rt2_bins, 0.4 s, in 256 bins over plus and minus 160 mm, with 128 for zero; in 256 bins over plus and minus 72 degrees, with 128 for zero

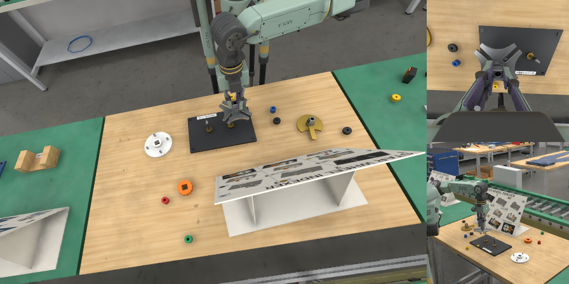R 566 -88 140, -1 1 -100, 4 -100 -1, 18. Base. Camera 1009 -138 674, -50 -6 -86, 13 98 -14

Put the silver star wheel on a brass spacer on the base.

0 132 115 123 128 128 126 251 128 128 128
